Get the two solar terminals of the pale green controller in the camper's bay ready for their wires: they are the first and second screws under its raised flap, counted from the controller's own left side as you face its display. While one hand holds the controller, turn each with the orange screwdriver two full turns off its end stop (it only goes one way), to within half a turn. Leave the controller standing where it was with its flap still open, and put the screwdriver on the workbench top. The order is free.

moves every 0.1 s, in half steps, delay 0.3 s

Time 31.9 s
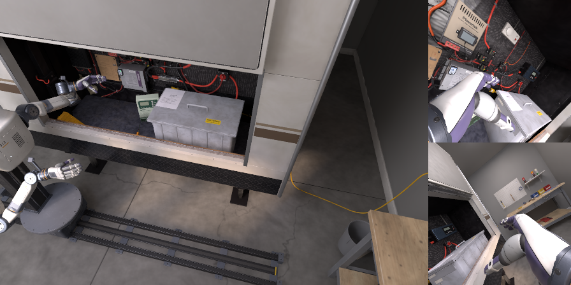C548 R318796477571510569567462436096t515488623i521606624m504606625r487607622l472604602e219854416 L326759605595521479474525407096t515512623i521394624m504394625r487393622l472396602e248817641

hold
R500496500 L500496500
R500486500e500486500 L500486500e500486500
R500472500e498470501 L500472500e500472500
R500458500e500458500 L500458500e500458500
R500448500e506452500 L500448500e503446503
R500446500e506452500 L500446500e503444503
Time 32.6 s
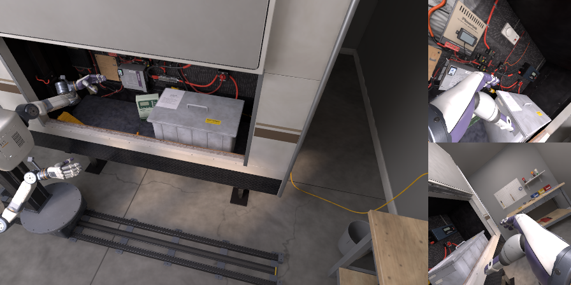C548 R318793477571510569567462436096t515488623i521606624m504606625r487607622l472604602e220851416 L327756605595521479474525407096t515512623i521394624m504394625r487393622l472396602e248814641

R500448500e504452499 L500448500e503448501
R500454500e500454500 L500454500e500454500
R500456500e500454500 L500456500e500456500
R500456500e498456501 L500456500e500456500
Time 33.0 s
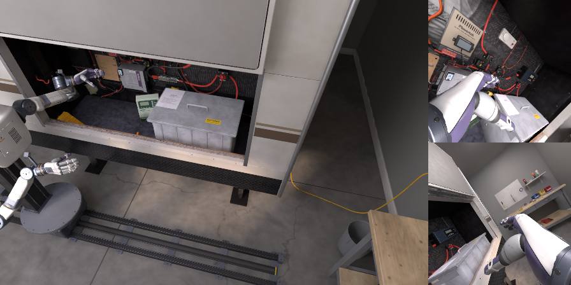C548 R318783477571510569567462436096t515488623i521606624m504606625r487607622l472604602e221842416 L326745605595521479474525407096t515512623i521394624m504394625r487393622l472396602e249803641

R500454500e500454500 L500454500e500454500
R500456500e498456501 L500456500e500456500
R500458500e498456501 L500458500e500458500
R500456500e500456500 L500456500e500456500
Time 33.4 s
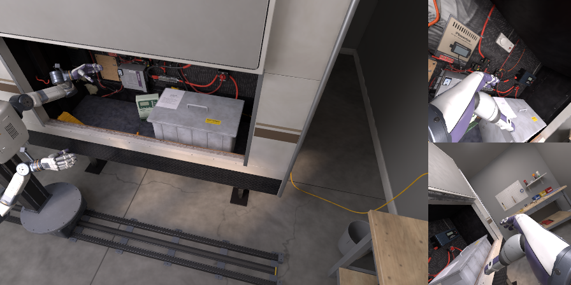C548 R318773477571510569567462436096t515488623i521606624m504606625r487607622l472604602e221832416 L326736605595521479474525407096t515512623i521394624m504394625r487393622l472396602e248794642

R500456500e500456500 L500456500e500456500
R500462500e496458500 L500462500e499464498
R500474500e490466502 L500476500e496478495
L500488500
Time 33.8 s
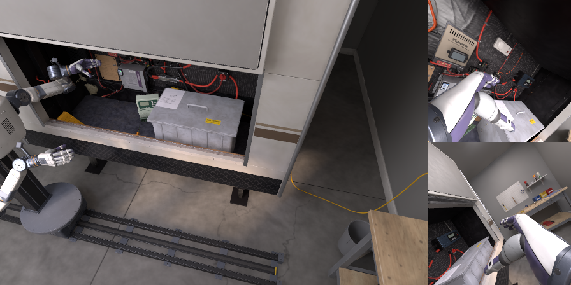C548 R318764477571510569567462436096t515488623i521606624m504606625r487607622l472604602e221823416 L326727605595521479474525407096t515512623i521394624m504394625r487393622l472396602e248785642

hold
hold
hold
hold
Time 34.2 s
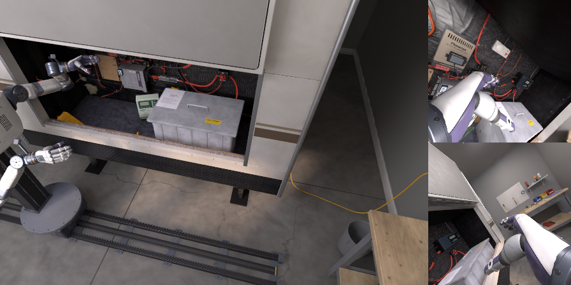C548 R318761477571510569567462436096t515488623i521606624m504606625r487607622l472604602e219819416 L326724605595521479474525407096t515512623i521394624m504394625r487393622l472396602e248782641

hold
B502500502
B506500506
B513500513
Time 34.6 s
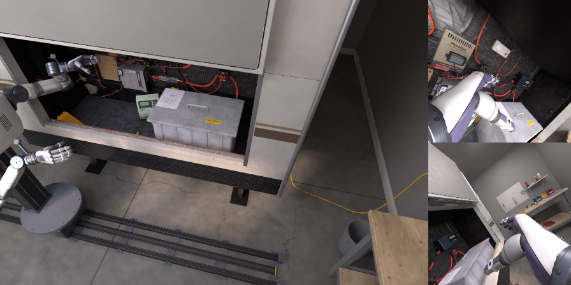C548 R318761477571510569567462436096t515488623i521606624m504606625r487607622l472604602e219819416 L326724605595521479474525407096t515512623i521394624m504394625r487393622l472396602e248782641

B521500521
B529500528
R504502500 B536500535
B542498540
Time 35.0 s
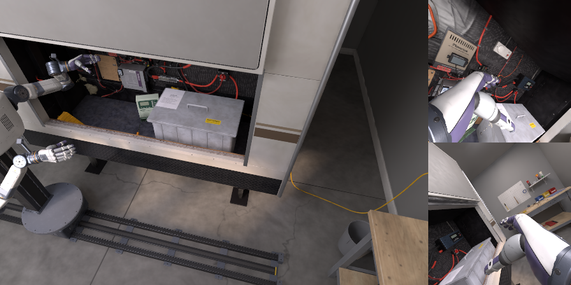C548 R324761481569510572569462439096t515488623i521606624m504606625r487607622l472604602e228819417 L327724609596521482477525406096t515512623i521394624m504394625r487393622l472396602e248782642

B548496546
B554495551
B558492556
B560488559
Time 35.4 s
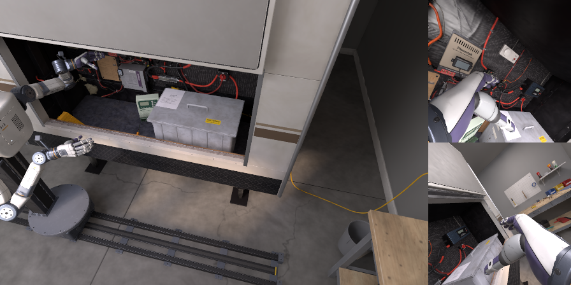C548 R345761493560510580576462448096t515488623i521606624m504606625r487607622l472604602e257819418 L333724621598521494489525404096t515512623i521394624m504394625r487393622l472396602e250782644

B564485563
B566482564
B566478565
B566475567
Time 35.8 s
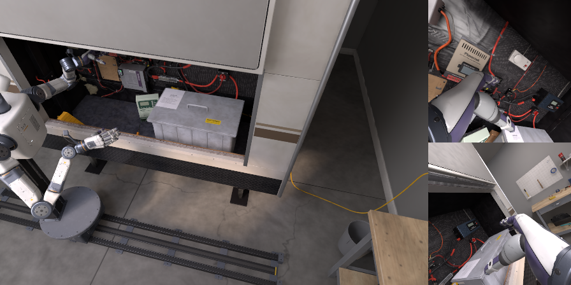C548 R373761512544510589584462462096t515488623i521606624m504606625r487607622l472604602e300819422 L338724635597521511506525403096t515512623i521394624m504394625r487393622l472396602e252782643

B565471568
B561468567
B556468565
B552467562
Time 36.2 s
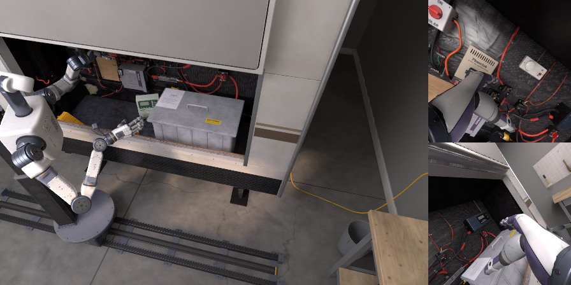C548 R399761533525510596590462480096t515488623i521606624m504606625r487607622l472604602e346819430 L340724647593521531525525407096t515512623i521394624m504394625r487393622l472396602e255782637

B548465560
B542466555
B537468552
B531471547
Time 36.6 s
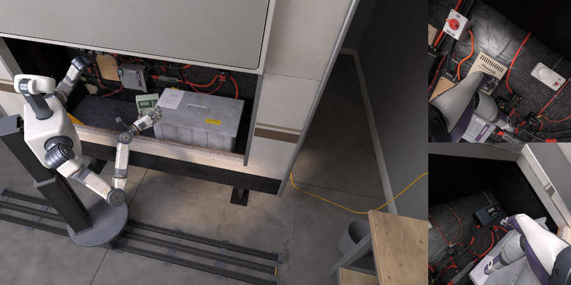C548 R417761552507510599592462498096t515488623i521606624m504606625r487607622l472604602e384819441 L338724653585521548543525413096t515512623i521394624m504394625r487393622l472396602e255782627

B526473542
B521477534
B516481528
B511486521
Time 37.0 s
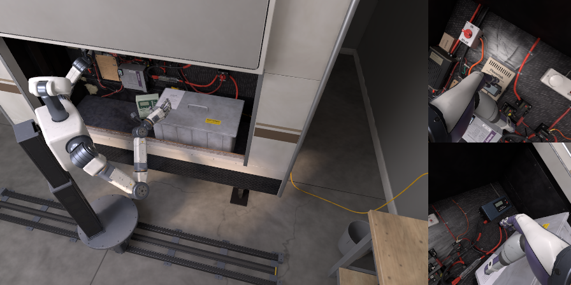C548 R427761565492510599592462511096t515488623i521606624m504606625r487607622l472604602e410819451 L333724653577521560555525420096t515512623i521394624m504394625r487393622l472396602e255782616

B508491514
B504495507
hold
hold
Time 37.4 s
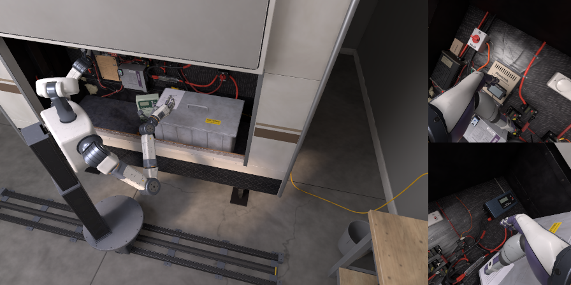C548 R430761571485510598591462517096t515488623i521606624m504606625r487607622l472604602e421819456 L331724652573521565560525424096t515512623i521394624m504394625r487393622l472396602e255782610

hold
hold
hold
B500500501
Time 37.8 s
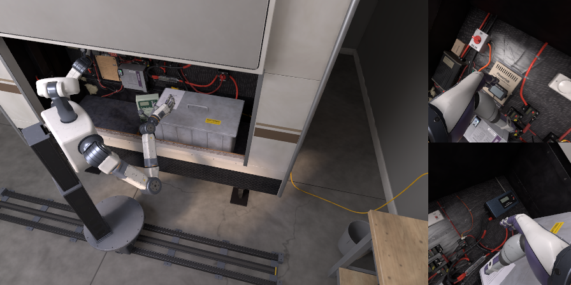C548 R429761571485510598591462518096t515488623i521606624m504606625r487607622l472604602e421819456 L330724652573521565560525424096t515512623i521394624m504394625r487393622l472396602e255782610

B500500508
B500500520
B500500534
B500500546
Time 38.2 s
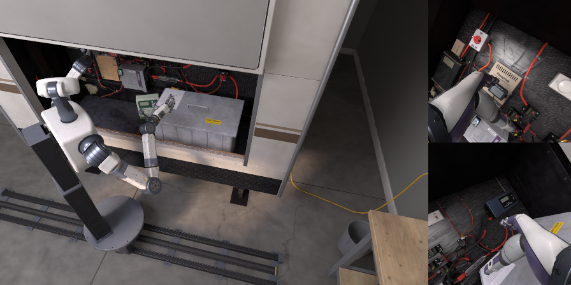C548 R429761572484510598591462518096t515488623i521606624m504606625r487607622l472604602e421819457 L329724652572521566561525425096t515512623i521394624m504394625r487393622l472396602e254782609

B500500556
B500500565
B500500571
B500500574
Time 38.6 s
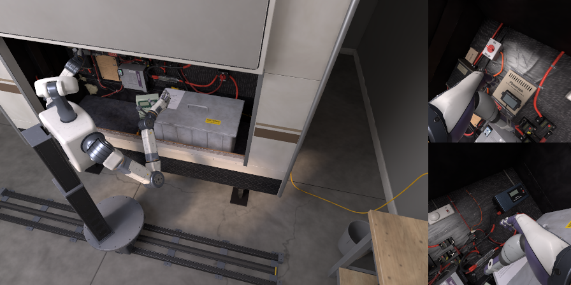C548 R417761586471510595587462530096t515488623i521606624m504606625r487607622l472604602e424819470 L307724652563521575570525433096t515512623i521394624m504394625r487393622l472396602e239782600

B500500575
B500500572
B500500568
B500500562
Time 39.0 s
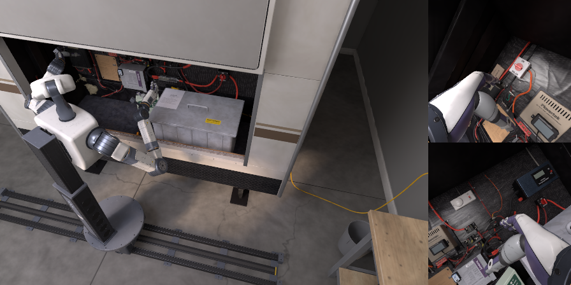C548 R392761605451510587579462549096t515488623i521606624m504606625r487607622l472604602e425819494 L271724646545521587583525451096t515512623i521394624m504394625r487393622l472396602e216782579

B500500552
B500500541
B500500529
B500500515
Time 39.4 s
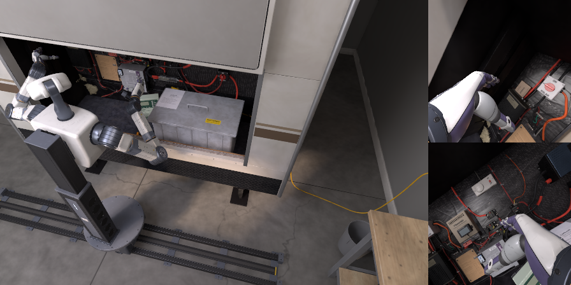C548 R369761617436510576568462562096t515488623i521606624m504606625r487607622l472604602e422819514 L242724634528521594591525467096t515512623i521394624m504394625r487393622l472396602e200782558

hold
hold
hold
hold
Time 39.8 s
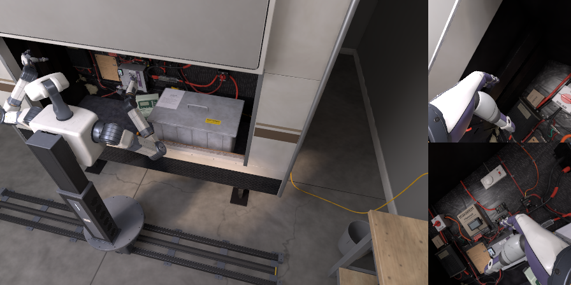C548 R361761619432510572565462566096t515488623i521606624m504606625r487607622l472604602e420819520 L234724629523521595593525472096t515512623i521394624m504394625r487393622l472396602e197782551

hold
hold
Lr500502500
Li501500500m501500500r500520501l501508504
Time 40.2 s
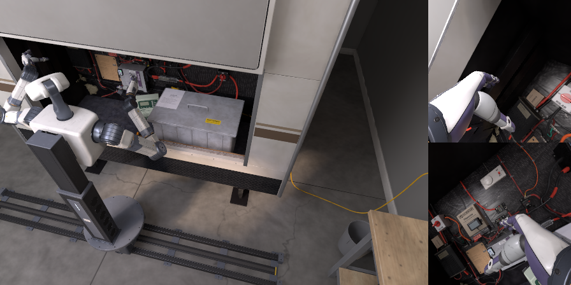C548 R362761619432510572565462566096t515488623i521606624m504606625r487607622l472604602e421819520 L234724629523521595593525472096t515512623i521394624m504394625r487393622l472396602e197782552

Li502500500m502500500r501551487l503537506
Li502500500r502561457l507561486
Lr502539448l506551460
Lr502513465l504524457
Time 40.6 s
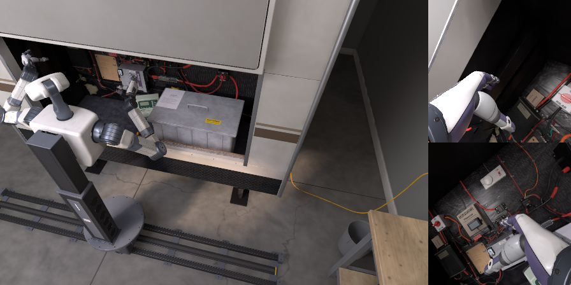C548 R362761619432510572565462566096t515488623i521606624m504606625r487607622l472604602e421819520 L234724629523521595593525472096t515512623i522395624m505394625r488420621l473411608e197782552

Lr501501489l500504474
Lr500500498l500499490
Lr500499496
Rr500499500 Ll500499498
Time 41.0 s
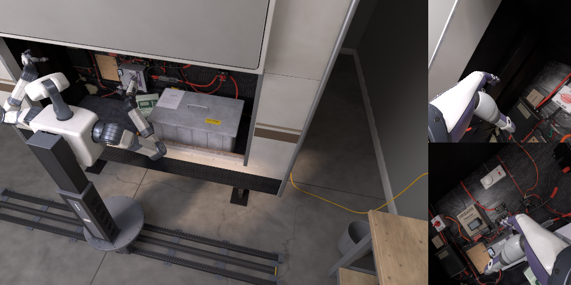C548 R362761619432510572565462566096t515488623i521606624m504606625r487607622l472604602e421819520 L234724629523521595593525472096t515512623i523394624m506394625r490460570l479462564e197782552

Ri501500500m501500500r500480501l501492504 Lr500500498
Ri502500500m502500500r501448487l503463506 Lr500500499
Ri502500500r502439457l507439486
Rr502461448l506449460
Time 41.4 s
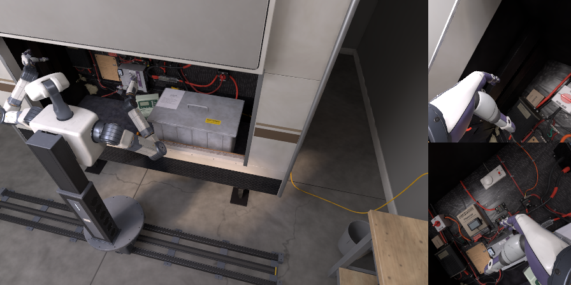C548 R362761619432510572565462566096t515488623i521606624m504606625r487600622l472602603e421819520 L234724629523521595593525472096t515512623i523394624m506394625r490459567l478461560e197782552

Rr502488463l504476457
Rr501499489l500497473
Rr500500498l500501490
R500500500501500497500t500505501i500493501m500494500r500500497l500501496 L503502503498502501500t500495501i500507501m500506500
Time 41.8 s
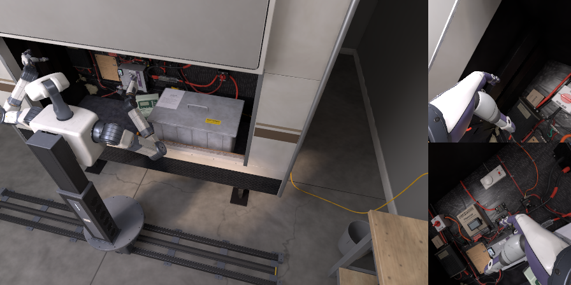C548 R362761619432510572565462566096t515488623i523606624m506606625r490540571l479538571e421819520 L234724629523521595593525472096t515512623i523394624m506394625r490459566l478461560e197782552

R494500502505498485500t500512501i500485501m500488500 L522514517493514505500t500488501i500515501m500512500
R489498504511496472500t500514501i500486501m500488500 L543526533486526509500t500487501i500514501m500512500
R487496505514494465500t500513500i501489500m500488500 L554534541483532513500t500487500i501511500m500512500
R484498504516494464500t500512500i501490500m500488500 L558536540484532515500t500488500i501511500m500512500
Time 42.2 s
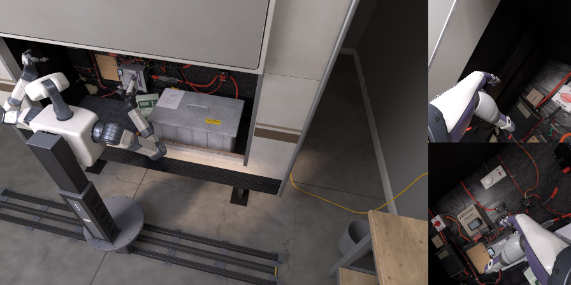C548 R361761619432511572563459566089t515494624i523597626m506600625r490540567l479539560e421818520 L235725631526523594591526469090t515506624i523403626m506400625r490459566l478461560e197782552

R484498502516496464500t500506500i500497500m500489500 L563540531485532517500t500488500i500510500m500512500e493484498
R484500502516496464500t500505500i500496500m501495500 L569544523485534517500t500494500i500501500m500502500l501500499e490482497
R485498501516494464500i500499500m501500500l500500499 L570548516487534518500t501483498i499507499m500507499r500500498l501500498e492486497
R486500503516494464500t500512499i500494499m500496499r500501498l500500498 L573552513487534518500t500498500i500502500m500502500r500501500l500500499
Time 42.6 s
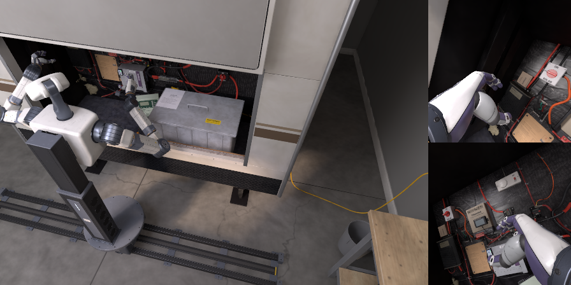C548 R358761620433520572548438562060t515509624i524584626m506584625r490540566l478539560e427813522 L248733638542537583579529447058t515490624i524418626m506416625r490459566l478461560e196780552

R488500502517494466500t500503500i500498500m500497500r500500499l501500500 L574554508489534517500t500488498i499509499m500510498r500500498l500500499
R487504501517494466500t500511499i499494499m500493499r500500498l501500498 L574554504489536517500t499506500i500498500m501500500r500500501l500500501
R487504501519494465500t500496500i500501500m500501500r500500501l500500501 L571556501492536518500t500506501
R487504501519494465500t500495500i500502500 L570556499492534518500
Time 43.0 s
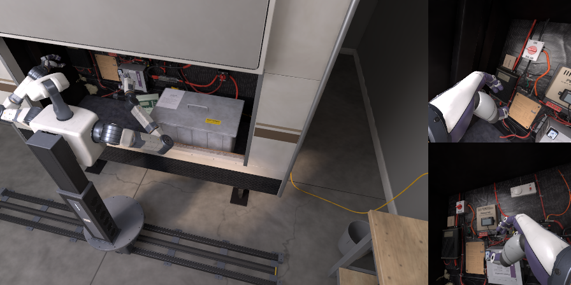C548 R355761621437529572528421555048t515517624i524580625m506580625r490540565l479539559e433807524 L263743640555549568561532427043t515480624i523423625m506422625r490460565l479461559e195777552

R487504501519494465500 L568558498494534517500
R489504500519494465500 L567560496494536517500
R489506500519494467500 L564560495496536519500
R489506500519494467500 L564560493496536519500
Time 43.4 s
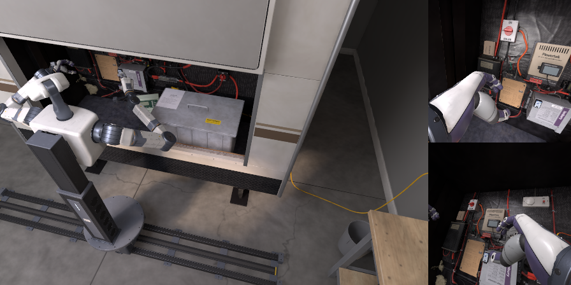C548 R353762621442534574505411545052t515514624i524581625m506581625r490540566l478539560e438801525 L278755639562560550537534414051t515486625i523421625m507421625r490460566l479461560e196777554

R491508499519492467500 L563562491496534519500
R491508499519492467500 L564564488496534517500
R493508498521492466500 L564564488498536516500
R493508498522492468500 L561564487498536516500
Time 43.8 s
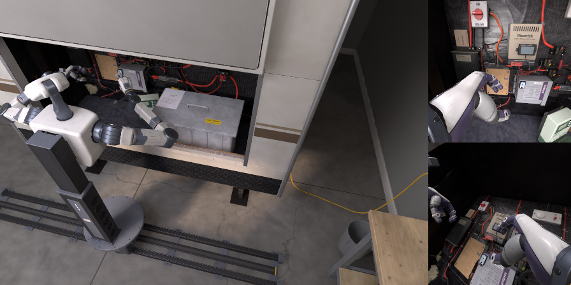C548 R351764621447537576481407532053t515513624i524581625m506581625r490540566l478539560e441795526 L291768637564570533510535407051t515486625i523421625m507421625r490460566l479461560e199780558

R496510500522492468500 L561566487500536517500
R496510500521492466500 L563568486500536517500
R496510500522492468500 L563566486500536517500
R497510499520490469500 L563566485499536515500
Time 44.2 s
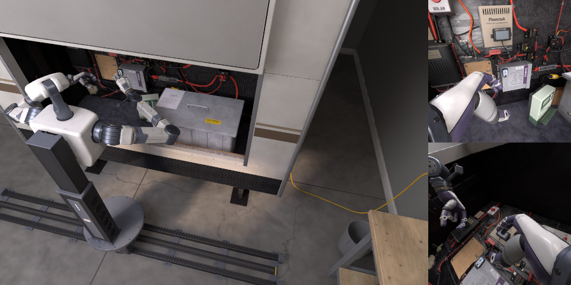C548 R350765621451537579459410516053t515513624i524581625m506581625r490540566l478539560e444789527 L303782634561578516482533407051t515486625i523421625m507421625r490460566l479461560e204785563

R497512497520490469500 L562568483501536515500
R499510498522490468500 L561568481502536516500
R499512498522490468500 L561570481502536516500
R501512497522488468500 L563570480502536516500
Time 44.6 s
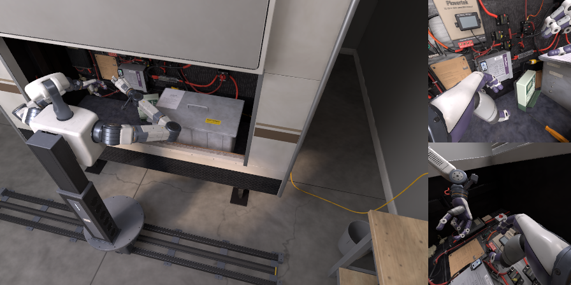C548 R349767621455535582439421500053t515513624i524581625m506581625r490540566l478539560e447783528 L316796631554584501456529415051t515486625i523421625m507421625r490460566l479461560e212790569

R501512497523488470500 L563570480501536515500
R504512499523488470500 L560568479501536515500
R504510499523488470500e503484503 L560568479502536516500
R506510498522488468500e503484503 L560570477504536516500
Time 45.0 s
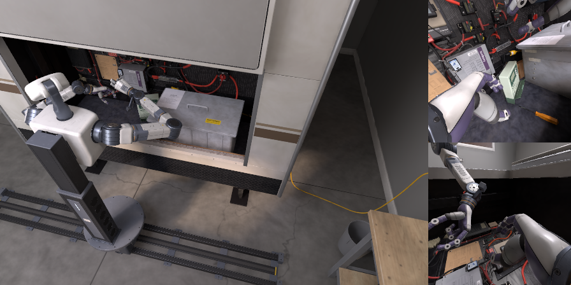C548 R349770620456532584424438483053t515513624i524581625m506581625r490540566l478539560e448779529 L328810626543590490433524430051t515486625i523421625m507421625r490460566l479461560e222795575

R506512498520488469500e503486503 L560570477504536516500
R506512498521488471500e505484502 L559570475503536514500
R507512497523486470500 L559568475503536514500
R510510498523486470500 L558568473503536514500
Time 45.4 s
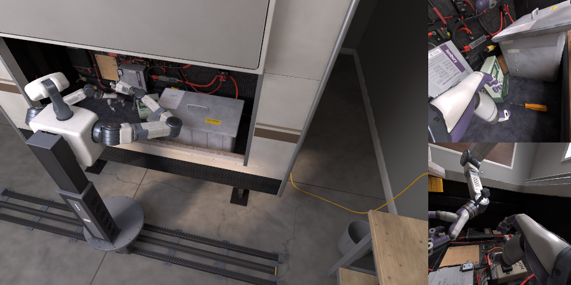C548 R350772620455528585414459468053t515513624i524581625m506581625r490540566l478539560e449776530 L340825621529594482415517450051t515486625i523421625m507421625r490460566l479461560e234799580

R510512498521486471500 L558566473504536516500
R510512498521484471500 L558568471504536516500
R512512498523484470500 L555568470505536513500
R512510498523484472500 L551562472505534513500
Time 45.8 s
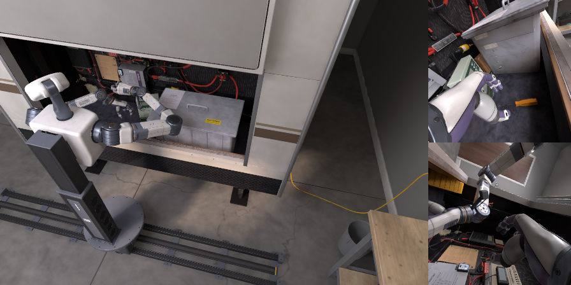C548 R352774619452524585412483455053t515513624i524581625m506581625r490540566l478539560e450773530 L351838616514597478404508473051t515486625i523421625m507421625r490460566l479461560e248802584

R514510497522484472500 L534540483504522509500
R515512499520484473500
R508508499513490482500
R500502500506496493500
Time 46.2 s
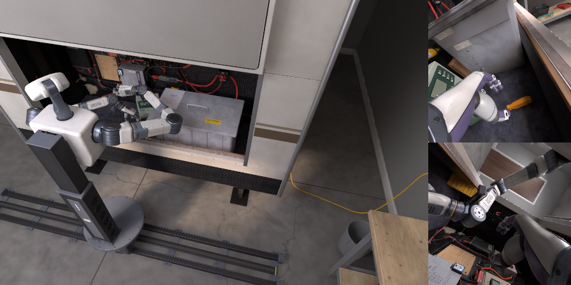C548 R354776619447520583417509445053t515513624i524581625m506581625r490540566l478539560e450771531 L361850611501598479400500495051t515486625i523421625m507421625r490460566l479461560e263803586

hold
hold
hold
hold
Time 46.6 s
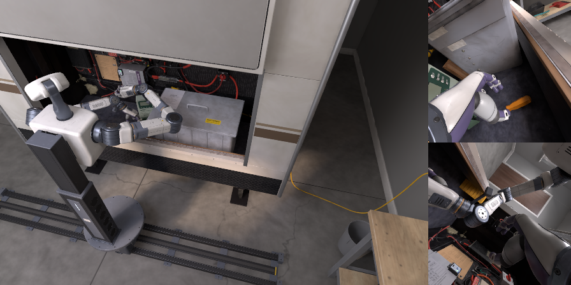C548 R355777619445519581421519442053t515513624i524581625m506581625r490540566l478539560e450770531 L360851611501598479400500496051t515486625i523421625m507421625r490460566l479461560e263803586

R500500500 L503542492t500498499
L507584484t500494499i500502500m500502500r500500499l500500499
L509608479t500498500r499500500l500501500
L508598486t500495500i500502500r500500499e523528476
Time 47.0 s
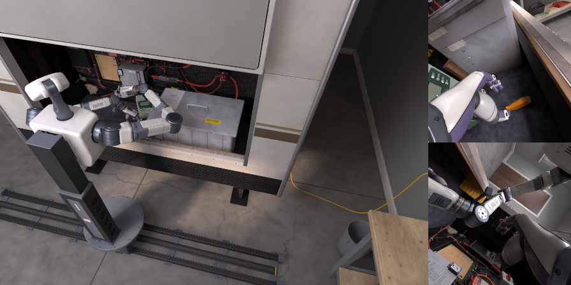C548 R355777619445519581421519442053t515513624i524581625m506581625r490540566l478539560e450770531 L361853611501598480400500496050t515486625i523421625m507421625r490460566l479461560e264804585

L503582492t500501500r500500501e521520481
L501562497e518516487
L500534500l500499500
L500514500
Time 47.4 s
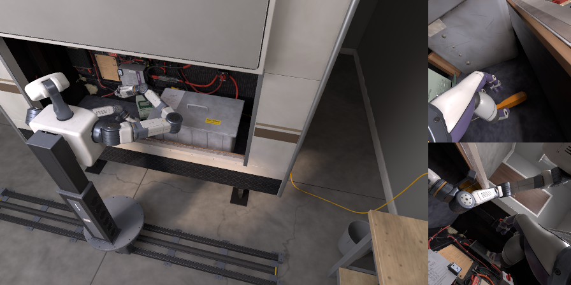C548 R355777619445519581421518442053t515513624i524581625m506581625r490540566l478539560e450770531 L362873608500598479400499496044t515481624i523423625m507423625r490460566l478461560e268810580

hold
hold
hold
L500502500
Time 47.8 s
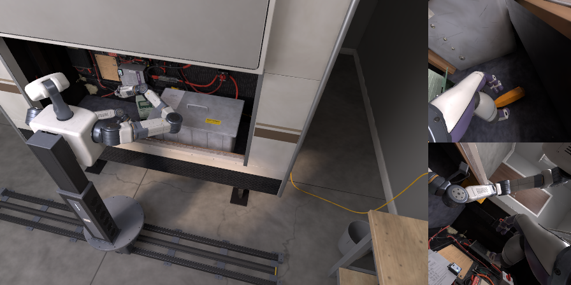C548 R355777619445519581421518442053t515513624i524581625m506581625r490540566l478539560e450770531 L362877608501598479400500496046t515483624i523423625m507423625r490460566l478461560e270812579

L500508500
L500512500
L500512500
L500510500
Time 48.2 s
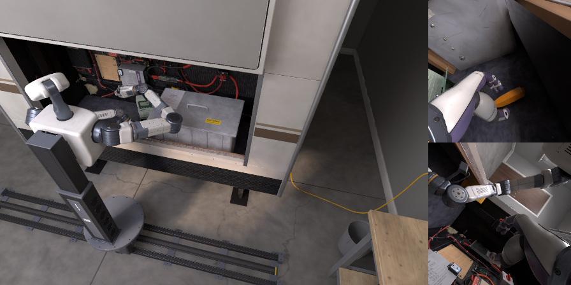C548 R355777619445519581421518442053t515513624i524581625m506581625r490540566l478539560e450770531 L362878608501598479400500496046t515483624i523423625m507423625r490460566l478461560e270812579

L500512500
L500500500m499499501
hold
hold
